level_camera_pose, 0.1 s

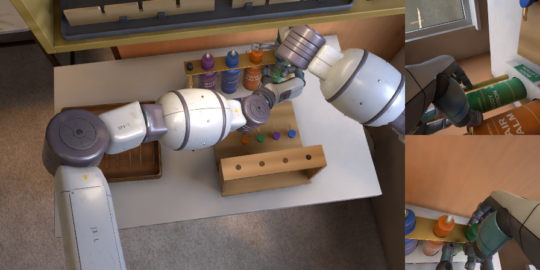R 223 982 601, 0 100 1, 22 0 98, 45, tips 21 26 153, 30 91 155, 6 91 154. L 233 1030 584, 0 38 93, -100 0 0, 39, tips 21 -16 153, 21 -97 155, 9 -54 92. Base. Camera 1195, 0 94 34, 100 0 0
R556746400500600501522500598045t500500500i500500500m500500500 L558757396500538593400500500039t500500500i500500500m500500500 B500500500

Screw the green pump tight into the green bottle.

R557745400500600501522500598045 L558757391500538593400500501038i499500499
